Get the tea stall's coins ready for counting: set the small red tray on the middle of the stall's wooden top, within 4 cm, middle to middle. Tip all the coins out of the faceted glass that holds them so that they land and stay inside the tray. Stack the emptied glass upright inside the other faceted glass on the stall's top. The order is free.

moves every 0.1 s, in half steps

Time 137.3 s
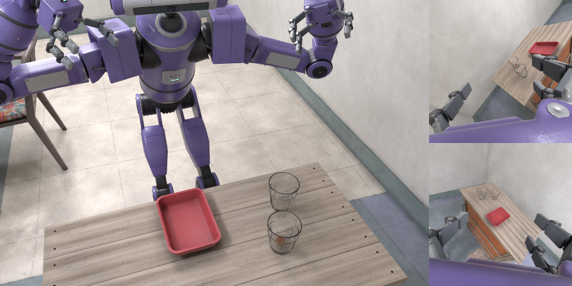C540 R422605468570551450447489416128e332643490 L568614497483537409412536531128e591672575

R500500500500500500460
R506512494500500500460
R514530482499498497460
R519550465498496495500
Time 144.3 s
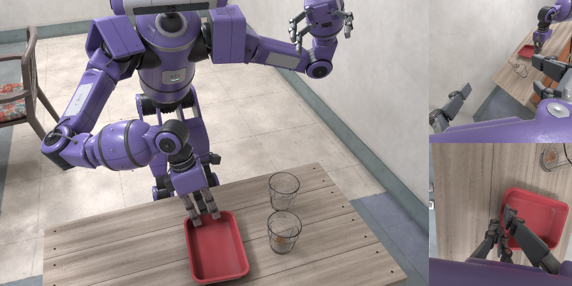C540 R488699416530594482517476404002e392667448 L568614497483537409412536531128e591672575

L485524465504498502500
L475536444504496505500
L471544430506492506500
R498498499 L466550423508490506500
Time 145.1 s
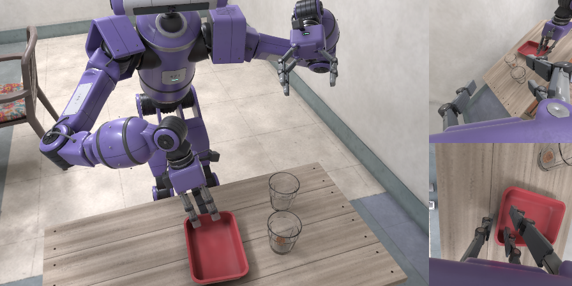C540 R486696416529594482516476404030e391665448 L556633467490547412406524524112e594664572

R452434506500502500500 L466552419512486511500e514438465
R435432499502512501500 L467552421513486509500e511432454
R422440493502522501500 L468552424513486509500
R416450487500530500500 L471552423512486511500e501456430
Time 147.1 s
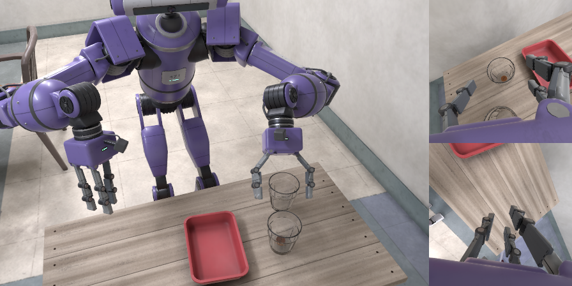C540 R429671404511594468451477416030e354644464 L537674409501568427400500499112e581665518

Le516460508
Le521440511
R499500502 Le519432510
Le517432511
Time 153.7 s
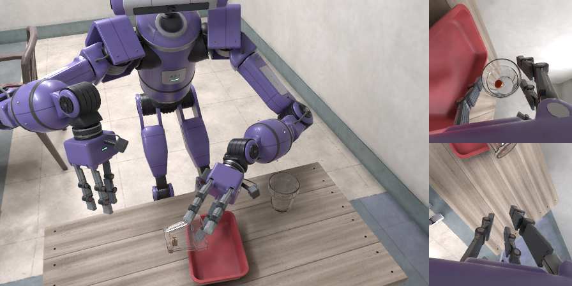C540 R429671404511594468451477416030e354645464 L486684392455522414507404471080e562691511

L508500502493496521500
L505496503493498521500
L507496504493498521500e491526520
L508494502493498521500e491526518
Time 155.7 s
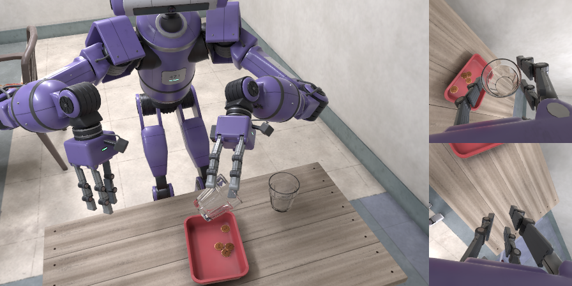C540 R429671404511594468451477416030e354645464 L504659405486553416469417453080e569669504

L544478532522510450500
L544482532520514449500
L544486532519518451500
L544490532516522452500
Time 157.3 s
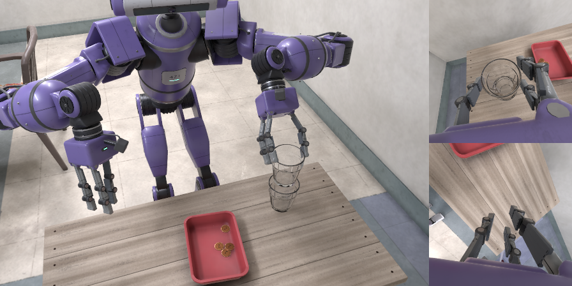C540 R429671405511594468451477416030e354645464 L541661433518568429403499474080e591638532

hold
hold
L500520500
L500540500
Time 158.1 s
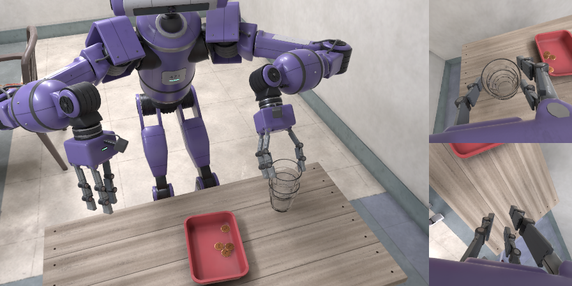C540 R429671404511594468451477416030e354645464 L541674433519568430404500474080e591644532

L500528500
L500520500
hold
hold
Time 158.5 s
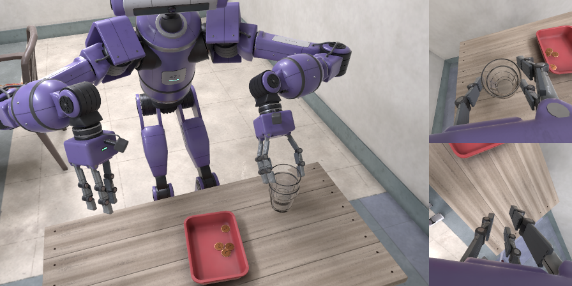C540 R429671405511594467451477416030e354645464 L541679433519569430404500474080e592647533

L500500500
hold
L500500500500502500525
hold
hold
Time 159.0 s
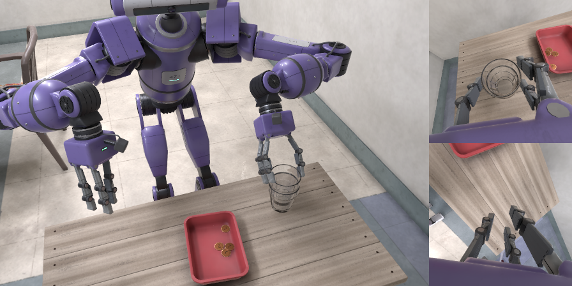C540 R429671405511594467451477416030e354645464 L541679433519569430403500474080e592647533

hold
hold
hold
hold
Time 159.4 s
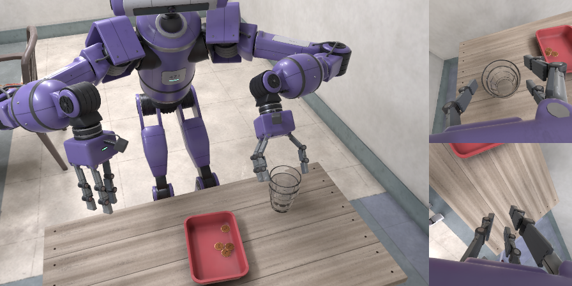C540 R429671405511594467451477416030e354645464 L541679433519569430403500475106e592647533

hold
L498498504
L496482516
L492460532e506468514
L486438547506500501500e503450511
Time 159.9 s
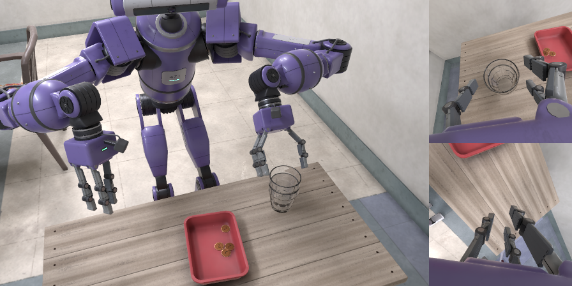C540 R429671404511594468451477416030e354645464 L540675437519569430403500474106e592643535

L484422555514500503500
L485418553524500506500
L488422548529500509500
L489432537526500507500
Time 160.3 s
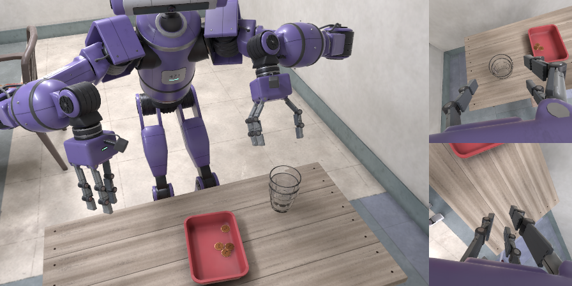C540 R429671405511594468451477416030e354645464 L537659447516577439403500474106e592632535

L492446528518500505500
L494470515
hold
hold
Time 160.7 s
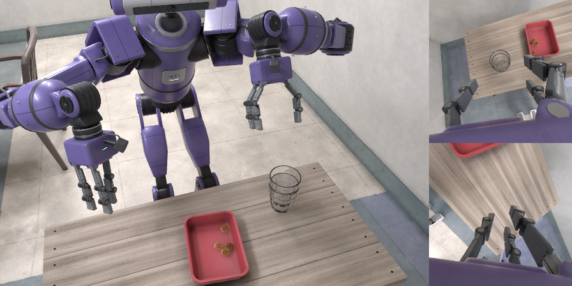C540 R429671405511594467451477416030e354645464 L536650452514584447403500474106e591629532

hold
hold
hold
hold
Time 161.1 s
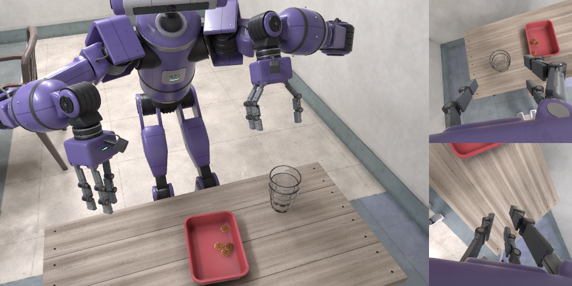C540 R429671405511594467451477416030e354645464 L536650452514584447403500474106e591629532

hold
hold
hold
hold
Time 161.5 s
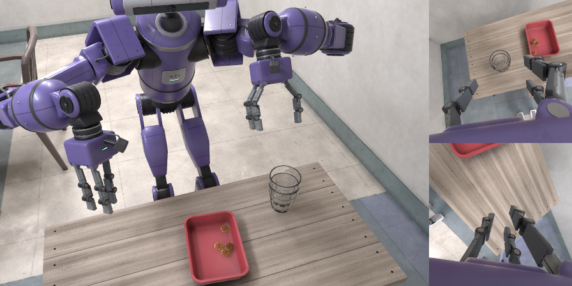C540 R429671405511594467451477416030e354645464 L536650452514584447403500474106e591629532

done
